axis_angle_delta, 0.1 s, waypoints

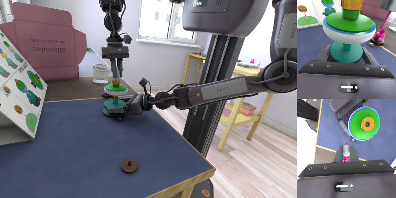R 399 -197 986, -4 17 -99, 98 19 -1, 18. L 442 -126 877, 60 -74 -31, -78 -63 0, 90. Base. Camera 720 385 1173, -61 -68 -40, -77 62 12

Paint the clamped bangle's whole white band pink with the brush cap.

right position: 0.5 2.7 0.3; rotation: 0.96 0.28 0.00 3.1; gripper: 1.2
left position: 0.0 -0.1 0.0; rotation: 0.01 0.99 -0.15 0.6; gripper: 8.4
base: 0.0 0.0 0.0
